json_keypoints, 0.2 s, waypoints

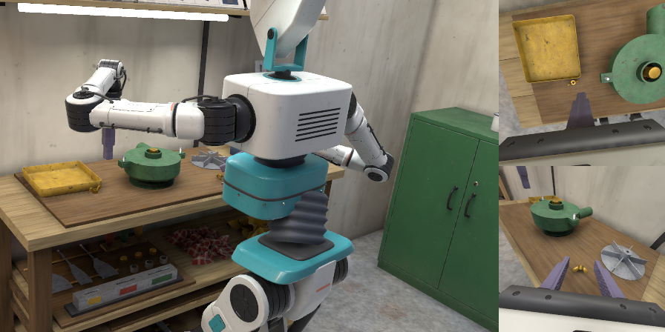R 430 -194 66, 67 50 -54, 59 -81 0, 61. L 523 221 140, 0 0 -100, -9 -100 0, 0. Base. Camera -802 1047 708, 63 -70 -34, -71 -70 12
{"right": {"points": [349.3, -254.1, 131.6, 406.3, -161.5, 66.6, 454.3, -226.6, 66.3]}, "left": {"points": [522.6, 221.2, 259.8, 522.0, 211.0, 139.8, 523.8, 231.0, 139.8]}, "base": [0.0, 0.0, 0.000]}

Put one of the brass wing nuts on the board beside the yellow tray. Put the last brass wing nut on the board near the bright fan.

{"right": {"points": [342.8, -258.3, 123.7, 405.5, -162.6, 69.5, 453.1, -227.9, 69.6]}, "left": {"points": [522.7, 221.1, 259.4, 522.2, 211.0, 139.4, 523.9, 230.9, 139.4]}, "base": [-0.2, 0.0, 0.000]}
